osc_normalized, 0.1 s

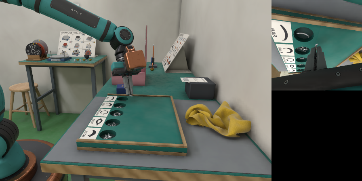R 572 244 62, 32 -35 -88, 73 68 0, 3. Camera 870 -389 303, -37 87 -32, 92 40 1

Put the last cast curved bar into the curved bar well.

[-0.048, 0.015, -0.016, -0.010, -0.008, 0.057, 0.90]
